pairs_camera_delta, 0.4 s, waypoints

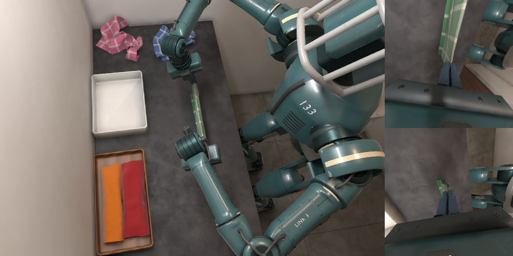R 3 -175 1082, 29 34 89, 94 -25 -21, 2. L 51 121 950, 27 35 90, 95 -25 -19, 2. Camera 1063, 6 -42 -91

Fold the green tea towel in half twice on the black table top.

R: position x=+39 y=-4 z=+7 rotation rx=-0.3 ry=+0.3 rz=-0.7 grip=-2 | L: position x=+39 y=-4 z=+6 rotation rx=-0.5 ry=+1.0 rz=-0.5 grip=-2
